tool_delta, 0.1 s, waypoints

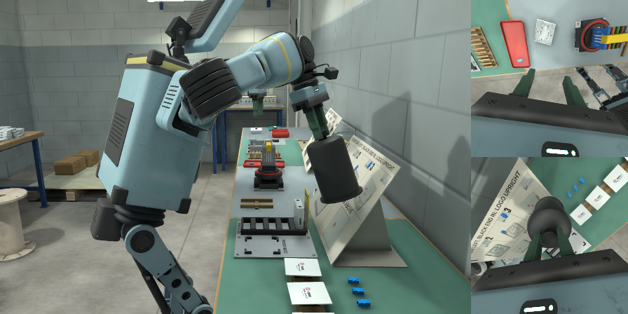R 215 171 919, 31 94 -13, -61 9 -79, 29. L 100 216 1674, 1 100 1, -38 1 -92, 56. Base. Camera 506, 0 24 97, 100 1 0

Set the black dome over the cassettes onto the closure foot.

R460456487508499499471 L500500500500500500500 B500500500
